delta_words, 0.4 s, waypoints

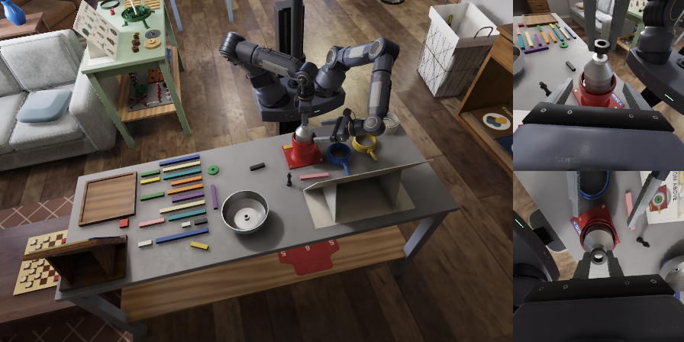R 128 917 982, 1 100 0, -14 0 -99, 30. L 193 962 953, -83 42 36, 40 0 92, 95. Base. Camera 1151, -6 78 62, 100 8 0

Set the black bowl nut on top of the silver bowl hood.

R down 10 tipaway 0 close 29 L right 0 B500500500
